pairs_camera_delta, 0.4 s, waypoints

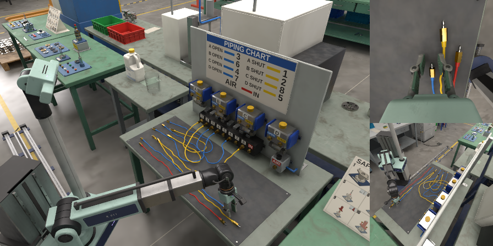R 219 418 1261, 21 88 43, -76 42 -49, 30. Base. Camera 1125, -4 -79 -61

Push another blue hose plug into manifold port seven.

position x=-25 y=-15 z=+25 rotation rx=-0.1 ry=-0.1 rz=+0.0 | base forward=+0 left=+0 turn_left=+0.0
